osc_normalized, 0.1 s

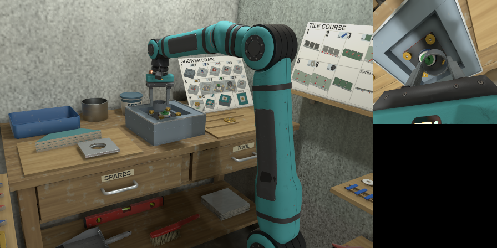R 721 55 131, 0 1 -100, 30 95 1, 58. Camera -466 682 517, 79 -51 -34, -53 -85 3

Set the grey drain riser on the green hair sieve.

[0.001, -0.012, -0.002, 0.000, 0.000, 0.000, 0.11]
